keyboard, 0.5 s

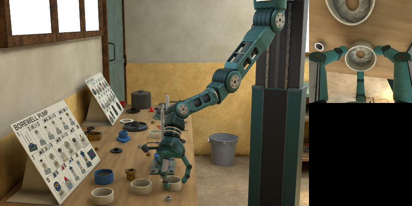R 50 534 1263, 0 100 0, 42 0 91, 69, tips 0 -42 153, 37 21 153, -38 22 153. Base. Camera 565, 0 20 98, 100 2 0

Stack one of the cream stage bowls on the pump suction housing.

> r35 w1 x17 thumb 0 14 -4 index -16 -9 -5 middle 15 -9 -5
